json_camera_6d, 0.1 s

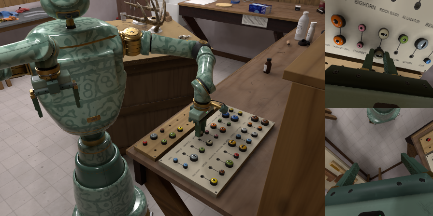R -342 0 871, 3 84 54, 89 -26 36, 110. L 153 97 1059, 2 84 54, -63 44 -65, 25. Base. Camera 699, -3 -84 -54
{"right": {"position": [-0.342, 0.000, 0.871], "rotation": [-0.449, -0.474, 0.757, 0.893, -0.264, 0.365], "gripper": 0.110}, "left": {"position": [0.153, 0.097, 1.059], "rotation": [0.779, 0.328, -0.534, -0.626, 0.436, -0.646], "gripper": 0.025}, "base": [0.000, 0.000, 0.000]}

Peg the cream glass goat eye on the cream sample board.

{"right": {"position": [-0.342, 0.000, 0.872], "rotation": [-0.449, -0.474, 0.757, 0.893, -0.264, 0.365], "gripper": 0.110}, "left": {"position": [0.153, 0.103, 1.062], "rotation": [0.779, 0.324, -0.536, -0.626, 0.436, -0.647], "gripper": 0.000}, "base": [0.000, 0.000, 0.000]}
